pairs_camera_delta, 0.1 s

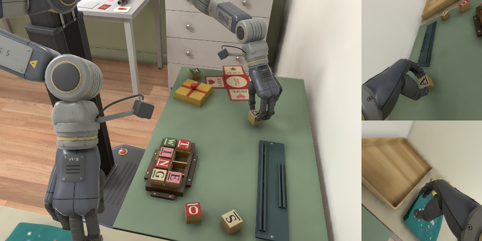R -140 168 506, 0 76 65, 2 65 -76, 42, tips 15 18 125, 23 76 126, 6 75 125, -10 40 66, -21 39 59. L 230 -25 917, 0 77 64, -38 -59 71, 30, tips 15 -24 124, 24 -69 125, 6 -69 126, -10 -40 61, -21 -39 56. Base. Camera 626, -1 -76 -65

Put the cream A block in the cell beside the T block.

R: position x=+0 y=+0 z=+0 grip=-1 thumb thumb_x=+0 thumb_y=+0 thumb_z=+0 middle middle_x=+0 middle_y=+0 middle_z=+0 ring ring_x=+0 ring_y=+0 ring_z=+0 little little_x=+0 little_y=+0 little_z=+0 | L: position x=-8 y=-22 z=-27 rotation rx=-0.2 ry=+2.0 rz=+1.7 grip=-15 thumb thumb_x=+0 thumb_y=-7 thumb_z=-1 index index_x=+0 index_y=+4 index_z=-1 middle middle_x=+0 middle_y=+4 middle_z=-1 ring ring_x=+0 ring_y=-1 ring_z=-2 little little_x=+0 little_y=+0 little_z=-2 | base forward=+0 left=+0 turn_left=+0.0
